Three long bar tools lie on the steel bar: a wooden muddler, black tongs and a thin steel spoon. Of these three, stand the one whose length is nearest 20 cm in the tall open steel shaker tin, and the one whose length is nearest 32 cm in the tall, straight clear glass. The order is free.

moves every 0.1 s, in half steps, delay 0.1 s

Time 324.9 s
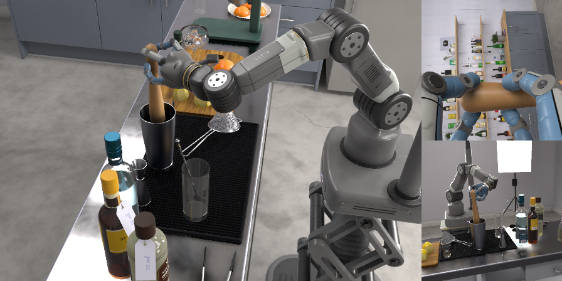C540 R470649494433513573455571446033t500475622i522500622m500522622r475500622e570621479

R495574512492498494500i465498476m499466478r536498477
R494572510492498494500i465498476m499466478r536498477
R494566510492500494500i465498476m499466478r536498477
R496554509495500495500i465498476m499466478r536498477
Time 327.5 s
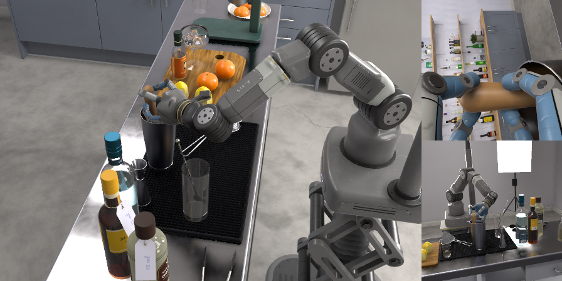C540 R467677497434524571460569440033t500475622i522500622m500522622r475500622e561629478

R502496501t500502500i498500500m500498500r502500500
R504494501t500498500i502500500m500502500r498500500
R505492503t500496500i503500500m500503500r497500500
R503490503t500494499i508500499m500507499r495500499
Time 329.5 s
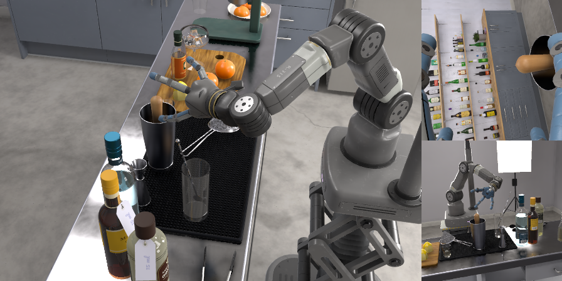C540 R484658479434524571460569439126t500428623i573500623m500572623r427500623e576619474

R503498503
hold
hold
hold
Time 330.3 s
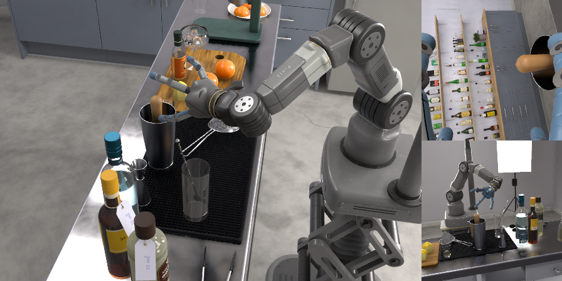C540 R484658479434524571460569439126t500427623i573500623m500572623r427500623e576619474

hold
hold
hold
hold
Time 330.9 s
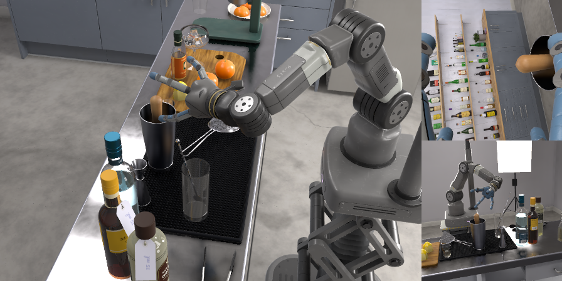C540 R484658479434524571460569439126t500427623i573500623m500572623r427500623e576619474

done
